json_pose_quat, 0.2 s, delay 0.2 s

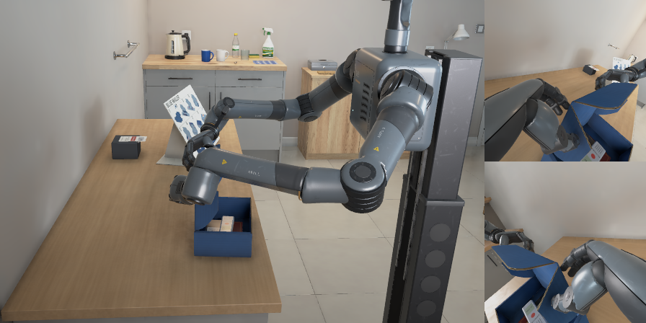R 582 -81 992, -32 76 -57, 92 40 2, 44, tips 16 16 124, 26 77 125, 6 77 125, -15 78 121. L 583 157 993, -35 -74 -58, -90 43 -1, 46, tips 17 -16 124, 26 -78 125, 6 -77 125, -15 -78 121. Base. Camera 482 1375 1519, -1 -94 -34, -100 0 3
{"right": {"position": [0.582, -0.081, 0.992], "rotation": [0.381, -0.481, -0.746, -0.261], "gripper": 0.044, "thumb": [0.016, 0.016, 0.124], "index": [0.026, 0.077, 0.125], "middle": [0.006, 0.077, 0.125], "ring": [-0.015, 0.078, 0.121]}, "left": {"position": [0.583, 0.157, 0.993], "rotation": [0.387, 0.471, -0.753, 0.247], "gripper": 0.046, "thumb": [0.017, -0.016, 0.124], "index": [0.026, -0.078, 0.125], "middle": [0.006, -0.077, 0.125], "ring": [-0.015, -0.078, 0.121]}, "base": [0.000, 0.000, 0.000]}

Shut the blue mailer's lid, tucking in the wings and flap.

{"right": {"position": [0.543, -0.072, 0.977], "rotation": [0.285, -0.449, -0.786, -0.315], "thumb": [0.017, 0.016, 0.123], "middle": [0.006, 0.076, 0.124], "ring": [-0.016, 0.078, 0.121]}, "left": {"position": [0.544, 0.146, 0.979], "rotation": [0.297, 0.436, -0.793, 0.304], "gripper": 0.044, "index": [0.027, -0.078, 0.125], "middle": [0.006, -0.078, 0.125], "ring": [-0.016, -0.078, 0.121]}}
